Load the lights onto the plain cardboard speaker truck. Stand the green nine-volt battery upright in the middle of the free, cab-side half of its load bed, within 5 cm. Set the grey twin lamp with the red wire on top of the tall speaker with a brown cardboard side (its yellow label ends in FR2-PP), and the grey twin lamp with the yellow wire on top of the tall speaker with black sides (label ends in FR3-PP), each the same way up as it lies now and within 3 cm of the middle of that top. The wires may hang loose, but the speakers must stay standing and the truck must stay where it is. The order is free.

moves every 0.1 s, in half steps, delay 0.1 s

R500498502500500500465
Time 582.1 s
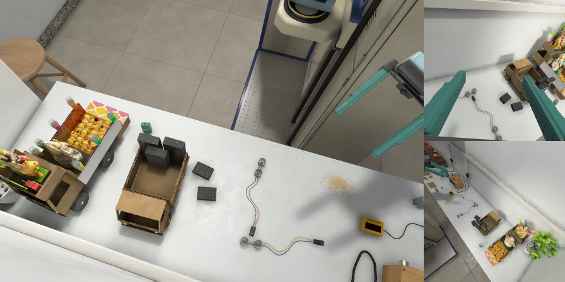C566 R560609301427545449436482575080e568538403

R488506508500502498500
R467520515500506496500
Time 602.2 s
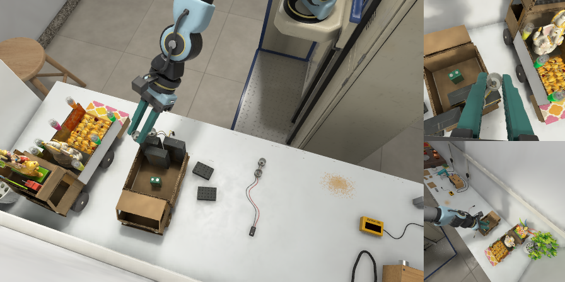C566 R455659321452573451426497568021e523552407

R500498502
hold
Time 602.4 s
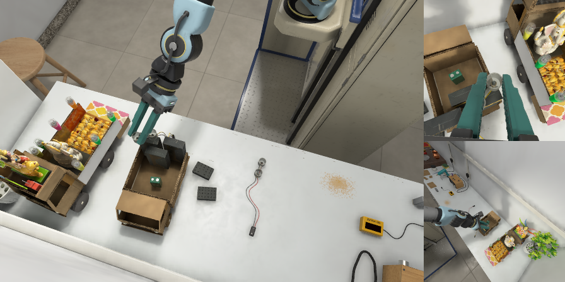C566 R455659321452573451426497568021e523552407

hold
R502504502500502500500
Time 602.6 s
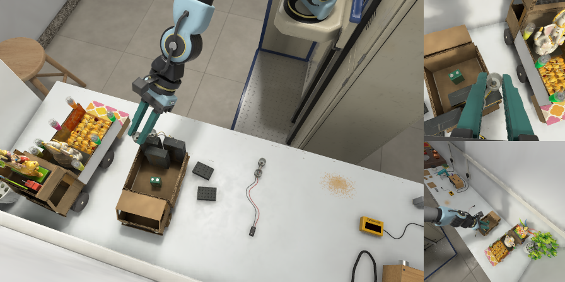C566 R455659321452573451426497568021e523552407

R502508504
R500506502
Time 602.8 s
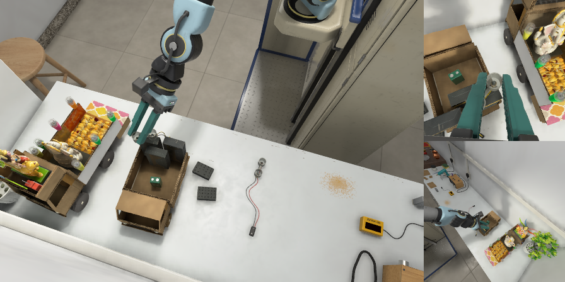C566 R455660322452573452427497568021e522552407

R502502500
R502502500
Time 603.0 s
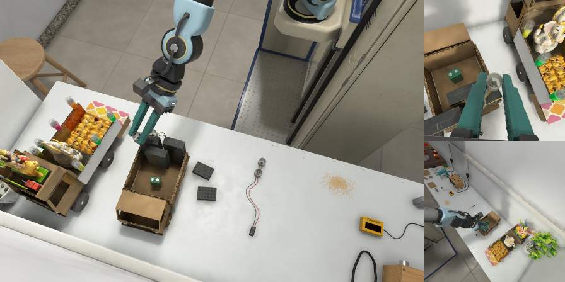C566 R455660322452573452427497568021e522552407

R500504502
hold
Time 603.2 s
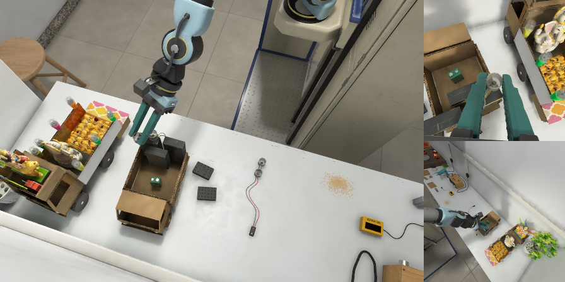C566 R455661322452573452427497568021e521553407

hold
R502498500
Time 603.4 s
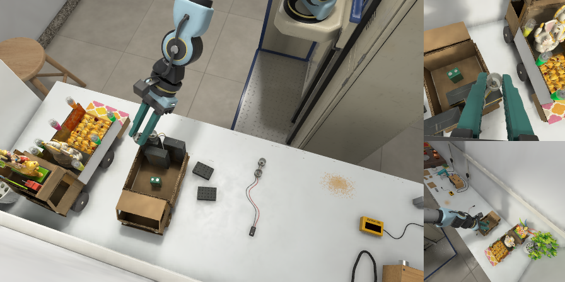C566 R455661322452573452427497568021e521553408

hold
hold
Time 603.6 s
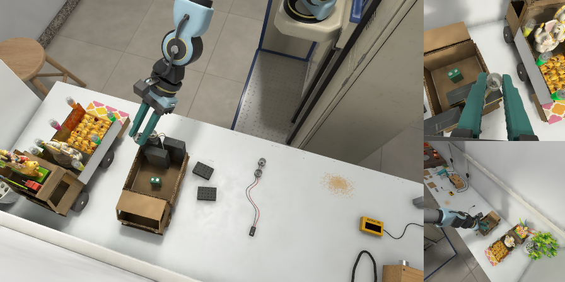C566 R455661322452573452427497568021e521553407

hold
R500498500500500500523
